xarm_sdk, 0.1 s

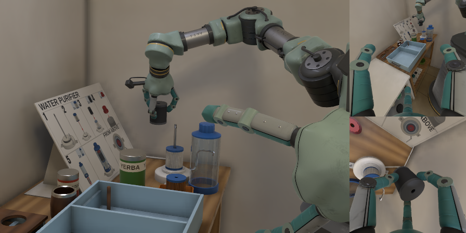R 140 -795 211, -23 -46 -86, -66 -58 48, 49, tips 0 -30 145, 28 14 145, -32 17 146. L 468 69 355, -13 -95 -28, -94 3 34, 142, tips 0 82 147, 71 -41 147, -71 -41 147. Base. Camera 781 390 498, -50 -84 -22, -86 50 4
right.set_servo_cartesian([139.7, -795.4, 210.9, 150.8, -9.6, -43.4])
right.set_gripper_position(294)
right.move_thumb(0.0, -30.5, 144.8)
right.move_index(28.1, 14.0, 145.3)
right.move_middle(-31.7, 17.0, 146.1)
left.set_servo_cartesian([468.4, 69.4, 354.8, 129.5, -64.1, -44.3])
left.set_gripper_position(850)
left.move_thumb(0.0, 82.0, 146.6)
left.move_index(71.1, -41.0, 146.5)
left.move_middle(-71.1, -41.0, 146.5)
base.move(0.0, 0.0, 0.0)

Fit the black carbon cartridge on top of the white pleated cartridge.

right.set_servo_cartesian([128.5, -738.3, 248.6, 152.1, -9.2, -39.5])
right.set_gripper_position(208)
right.move_thumb(0.0, -11.8, 136.4)
right.move_index(-1.7, 5.1, 131.3)
right.move_middle(0.3, 1.0, 130.1)
left.set_servo_cartesian([467.9, 69.9, 355.1, 129.6, -64.2, -44.3])
base.move(0.0, 0.1, 0.0)
